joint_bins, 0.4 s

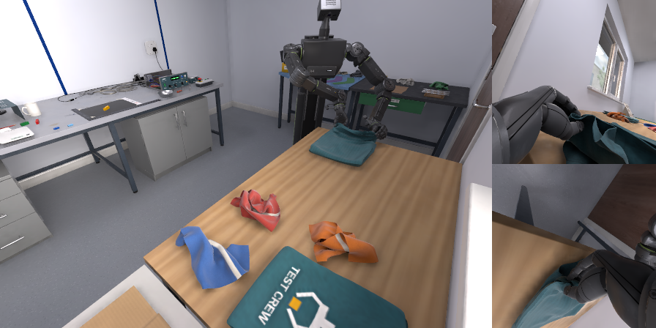R joints 75 -2 -118 94 26 -81 -5, 480 58 829, 80 -50 -32, 14 68 -72, 8, tips 13 30 105, 18 50 105, 4 51 105, -11 50 102, -23 51 92. L joints 30 44 -67 76 88 43 24, 608 234 838, 74 -61 -26, -64 -54 -54, 7, tips 13 -31 104, 17 -50 105, 4 -50 105, -11 -49 102, -23 -50 92. Torso joints 726. Base. Camera 1817 -367 1412, -84 -8 -54, -8 100 -3

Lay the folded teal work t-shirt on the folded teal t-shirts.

129 132 132 132 130 130 127 72 128 124 128 128 133 128 128 132 128 128 132 128 128 133 128 128 130 129 131 131 125 124 75 128 132 128 128 123 128 128 124 128 128 123 128 128 122 128 128 128 128 128
